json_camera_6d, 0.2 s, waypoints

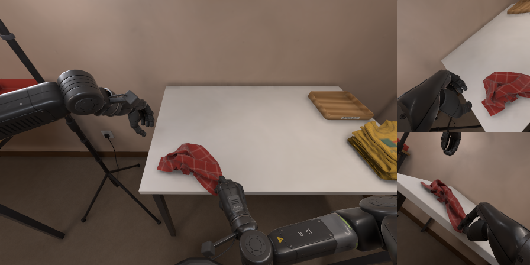R 67 202 577, -14 19 97, -16 -97 16, 0, tips 9 52 120, 21 48 125, 4 63 123, -13 52 122, -27 55 109. L -170 -14 550, 17 72 68, -26 69 -67, 29, tips 15 -25 124, 21 -69 125, 4 -69 126, -12 -70 122, -28 -72 109. Base. Head 0 42. Camera 1348, 0 -69 -72
{"right": {"position": [0.067, 0.202, 0.577], "rotation": [-0.977, 0.131, -0.166, -0.158, -0.974, 0.163], "gripper": 0.000, "thumb": [0.009, 0.052, 0.120], "index": [0.021, 0.048, 0.125], "middle": [0.004, 0.063, 0.123], "ring": [-0.013, 0.052, 0.122], "little": [-0.027, 0.055, 0.109]}, "left": {"position": [-0.170, -0.014, 0.550], "rotation": [0.952, 0.060, -0.301, -0.257, 0.693, -0.673], "gripper": 0.029, "thumb": [0.015, -0.025, 0.124], "index": [0.021, -0.069, 0.125], "middle": [0.004, -0.069, 0.126], "ring": [-0.012, -0.070, 0.122], "little": [-0.028, -0.072, 0.109]}, "base": [0.000, 0.000, 0.000], "head": [0.000, 0.732]}

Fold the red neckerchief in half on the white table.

{"right": {"position": [0.067, 0.202, 0.577], "rotation": [-0.977, 0.131, -0.166, -0.158, -0.974, 0.164], "gripper": 0.000, "thumb": [0.020, 0.081, 0.102], "index": [0.018, 0.026, 0.113], "middle": [0.004, 0.058, 0.121], "ring": [-0.013, 0.052, 0.122], "little": [-0.027, 0.054, 0.109]}, "left": {"position": [-0.170, -0.014, 0.550], "rotation": [0.952, 0.061, -0.300, -0.257, 0.693, -0.674], "gripper": 0.030, "thumb": [0.015, -0.025, 0.124], "index": [0.021, -0.069, 0.125], "middle": [0.004, -0.069, 0.126], "ring": [-0.012, -0.071, 0.122], "little": [-0.027, -0.072, 0.109]}, "base": [0.000, 0.000, 0.000], "head": [-0.003, 0.731]}
